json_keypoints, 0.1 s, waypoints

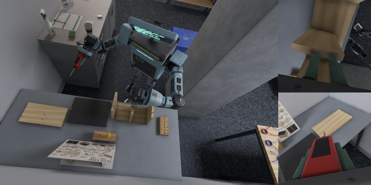R 493 -398 1158, 82 0 -58, -1 -100 0, 42. L 456 161 1029, 0 2 -100, -88 -48 0, 20. Base. Camera 888 329 2058, -47 -17 -87, -57 81 15
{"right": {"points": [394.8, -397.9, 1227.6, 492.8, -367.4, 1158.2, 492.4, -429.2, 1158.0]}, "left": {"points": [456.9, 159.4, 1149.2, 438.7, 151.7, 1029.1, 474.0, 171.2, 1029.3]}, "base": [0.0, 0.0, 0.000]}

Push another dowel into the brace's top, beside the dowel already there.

{"right": {"points": [393.6, -398.1, 1229.1, 491.6, -372.5, 1159.8, 491.6, -424.4, 1160.0]}, "left": {"points": [456.3, 159.9, 1176.0, 438.2, 151.4, 1056.0, 473.5, 170.8, 1056.1]}, "base": [-0.3, 0.1, 0.000]}
